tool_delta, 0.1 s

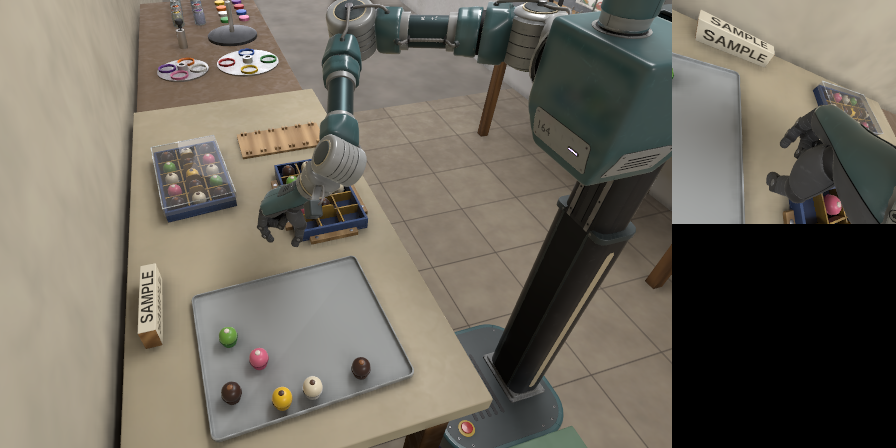R -102 628 630, -2 100 1, -98 -2 21, 21, tips 15 22 124, 16 72 125, 7 44 74, -10 40 66, -22 39 58. Base. Camera 1559, 0 68 73, 100 0 0

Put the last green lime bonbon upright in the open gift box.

R555511500500501492501t500500500i500499500m500500500r500500499l500500500 B500500500
